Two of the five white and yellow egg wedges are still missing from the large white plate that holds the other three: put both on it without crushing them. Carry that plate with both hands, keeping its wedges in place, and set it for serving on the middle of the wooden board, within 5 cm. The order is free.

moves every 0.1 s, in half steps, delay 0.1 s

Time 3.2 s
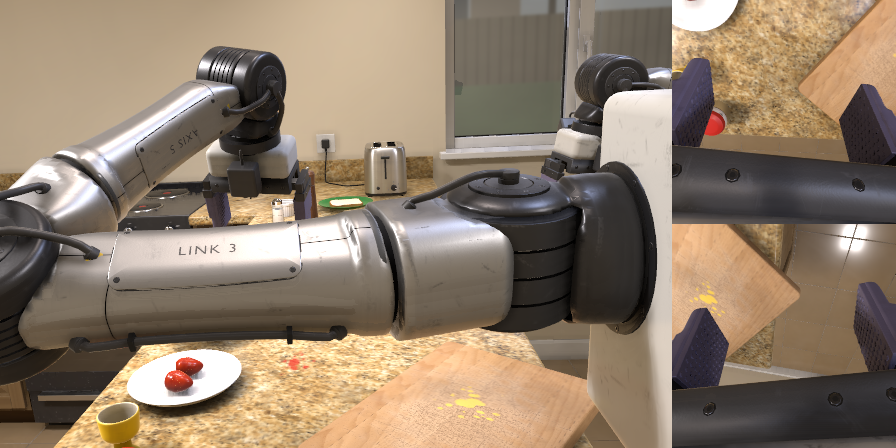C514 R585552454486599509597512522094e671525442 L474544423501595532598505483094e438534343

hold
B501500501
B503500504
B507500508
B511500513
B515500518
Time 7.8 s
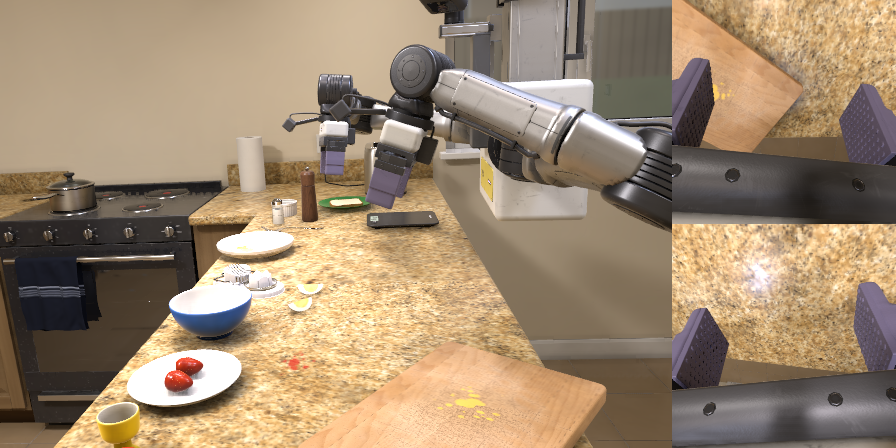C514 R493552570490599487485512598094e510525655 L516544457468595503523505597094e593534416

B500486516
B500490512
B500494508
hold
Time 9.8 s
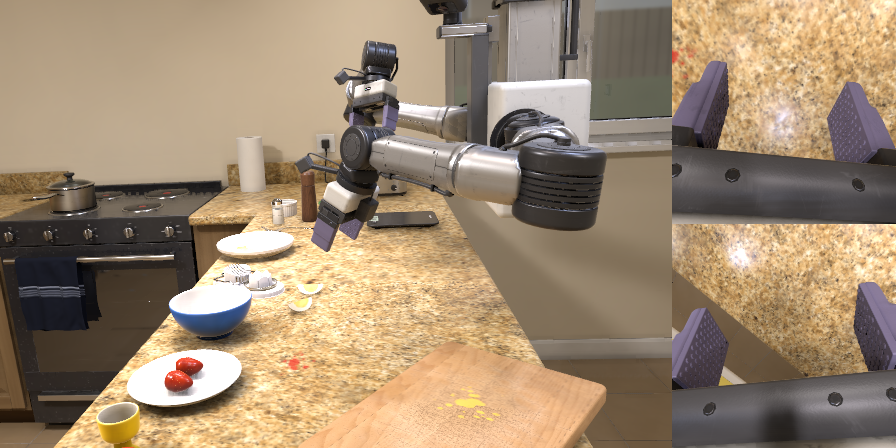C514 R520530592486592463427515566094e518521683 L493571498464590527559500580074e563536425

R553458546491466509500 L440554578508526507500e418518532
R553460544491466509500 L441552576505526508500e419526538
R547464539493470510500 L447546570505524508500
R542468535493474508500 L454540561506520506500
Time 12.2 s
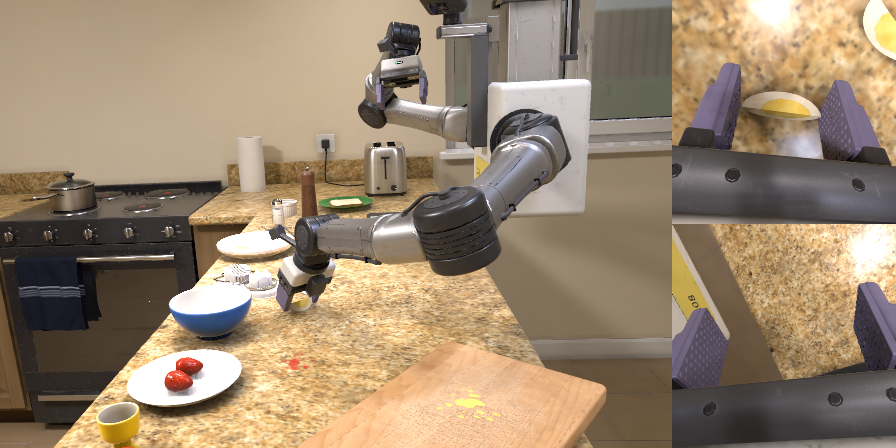C514 R538516607492586450405509531094e530522698 L473608522468584543580500560058e538553439

L500500500500500500497
hold
hold
L500488500e498490500
L500474500e498482498
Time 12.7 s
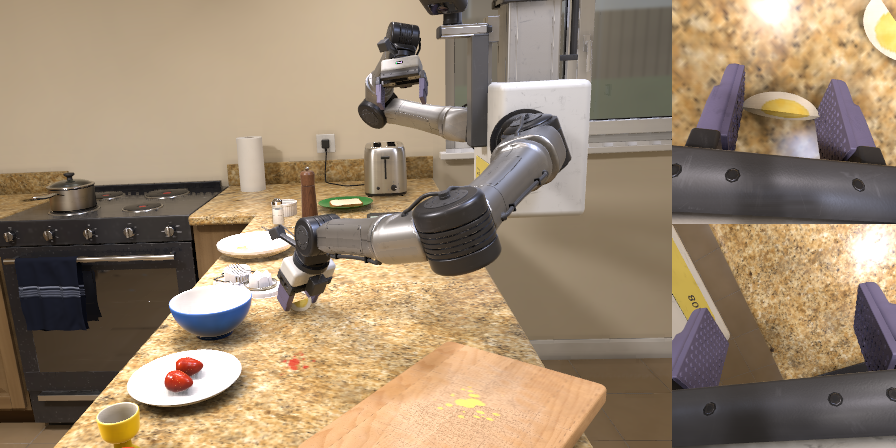C514 R538516607492586450405509531094e530522698 L473608522468584543580500560053e538553439

L498448504
L497432512500496500500
L489426539502490500500
L481440571502486502500
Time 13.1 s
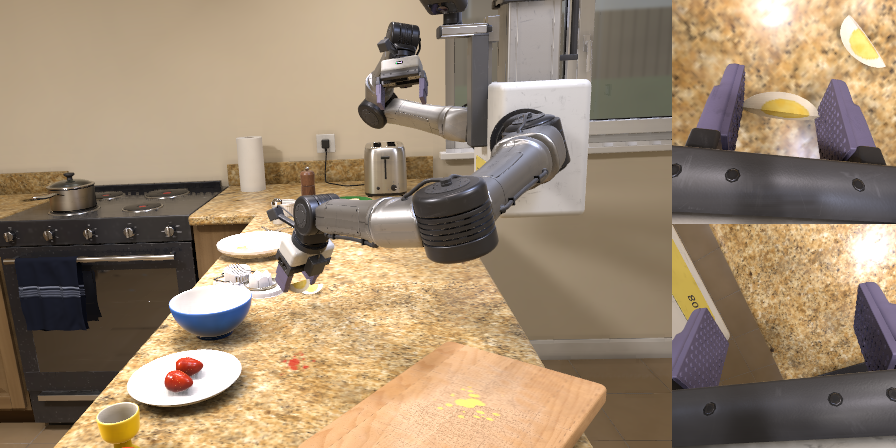C514 R538516607492586450405509531094e530522698 L473596523467584542579500561053e537549438

L473464594502482504500
L473486602502480504500e423512571
L473496604502478504500e422512581
L472498606504478504500e426512587
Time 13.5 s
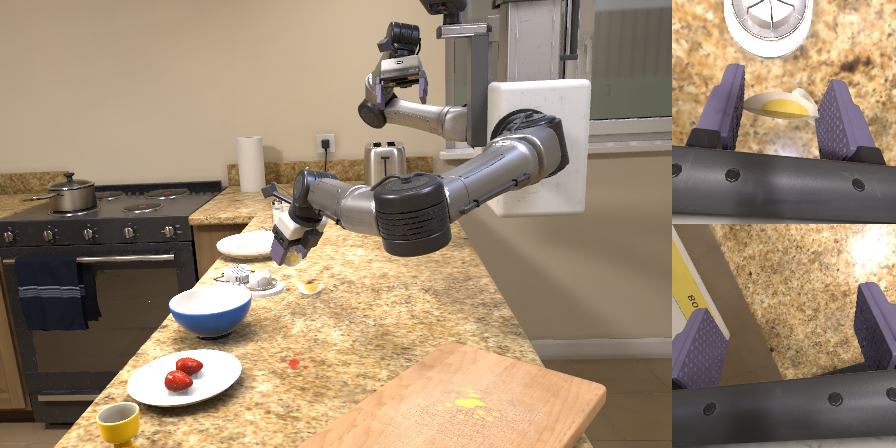C514 R538516607492586450405509531094e530522698 L468590543460583539570501571053e524549449

L470498606504478504500
L471500604502478502500
L473498604502476504500
L472498606502476504500
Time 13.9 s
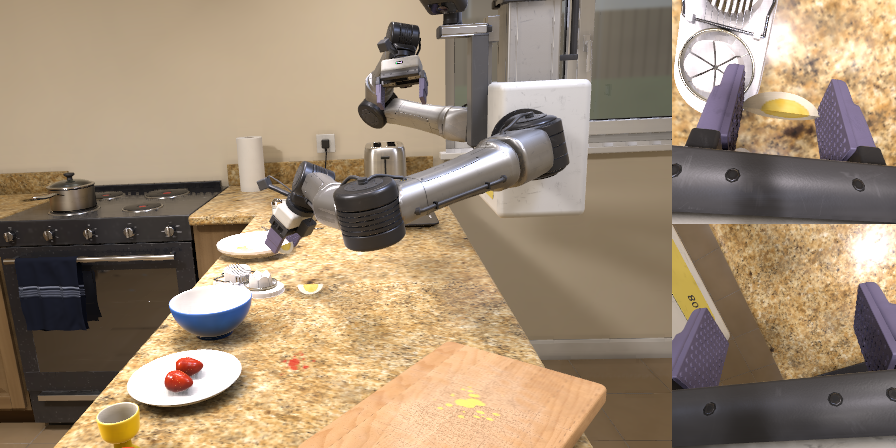C514 R538516607492586450405509531094e530522698 L462590565452581533558501582053e510552469

L473498604502478504500
L473498604502478504500e464504612
L473498604504478504500e472502612
L473498604504478504500e477498621
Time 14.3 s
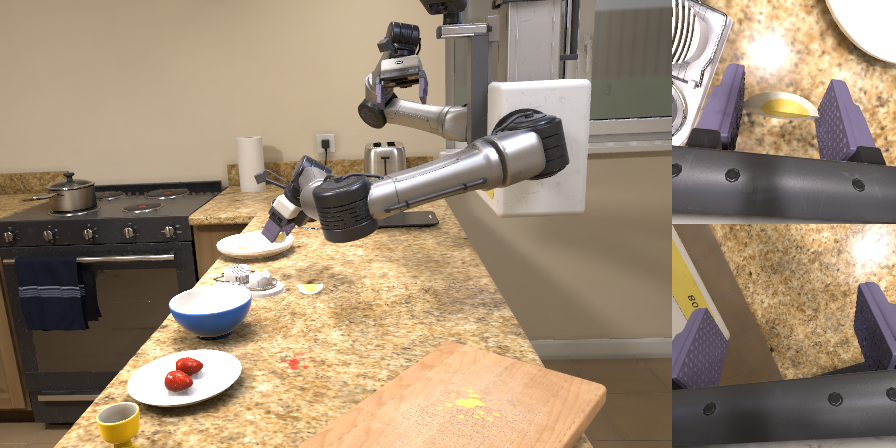C514 R538516607492586450405509531094e530522698 L456589587445579525543501590053e500555493

L473500602502478504500e488504619
L473498604502480504500e495502624
L475500604502480504500e503496627
L475502602502482504500
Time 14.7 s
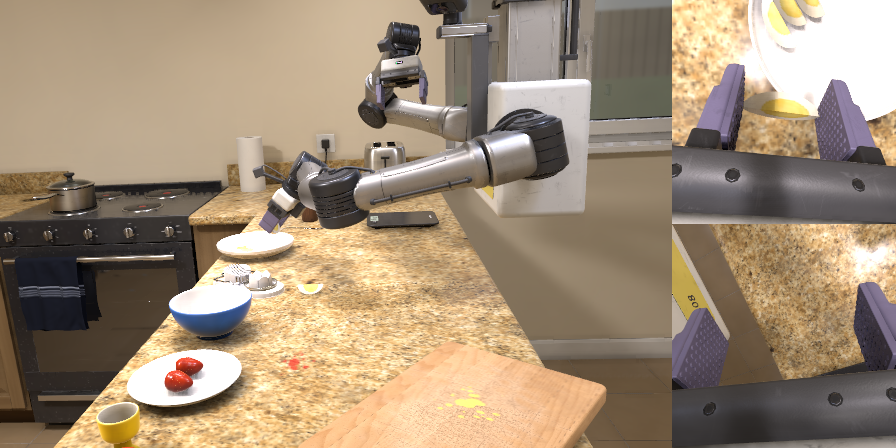C514 R538516607492586450405509531094e530522698 L450589609440578518529500596053e498555518

L476516591502488502500
L481528571
L489534539
L495528514
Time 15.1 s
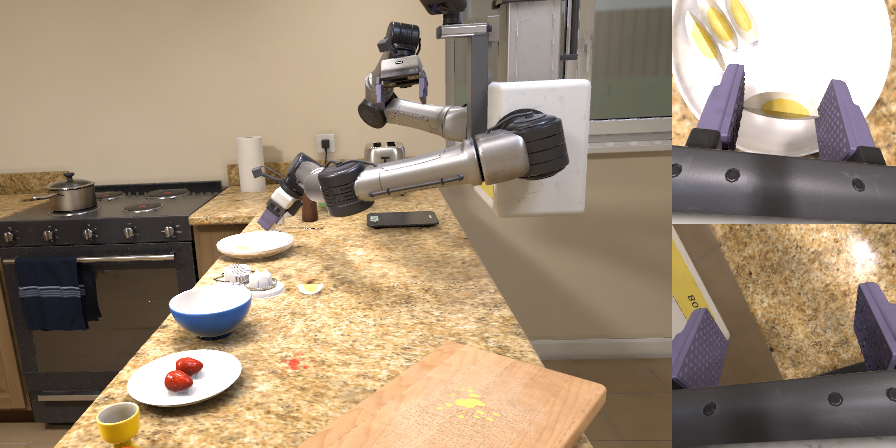C514 R538516607492586450405509531094e530522698 L446593627438577514521500598053e501555541

L498518500
hold
hold
hold
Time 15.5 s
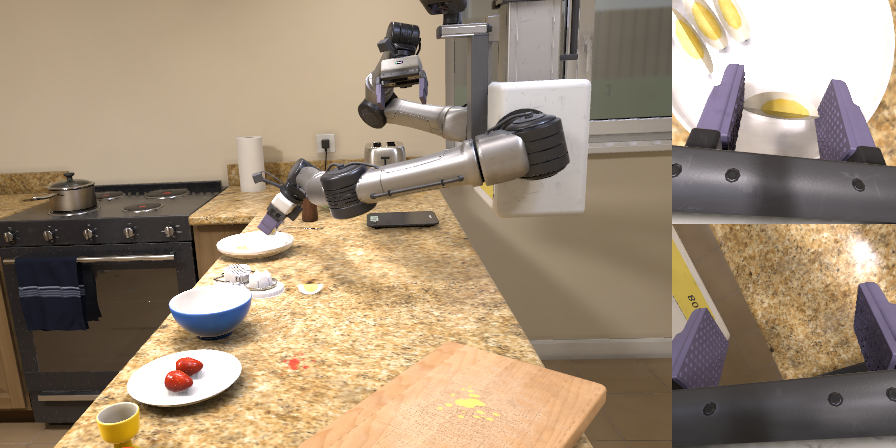C514 R538516607492586450405509531094e530522698 L446596627437577514522500598053e502557544

L498512498
L498526500
L498538500
L500540502
